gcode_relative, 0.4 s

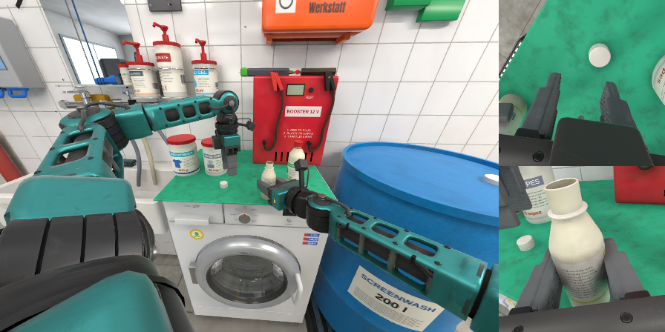R 442 369 58, 23 96 -17, 97 -24 0, 44. L 380 485 85, 0 -1 -100, 29 96 -1, 44. Camera 101 69 338, 59 67 -44, 75 -66 0

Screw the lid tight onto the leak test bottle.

T1 G91 G1 X0.0 Y0.0 Z0.0 A0.0 B0.0 C0.0 S35.1
T2 G91 G1 X-10.2 Y22.4 Z-23.4 A0.2 B-0.1 C21.8 S43.9
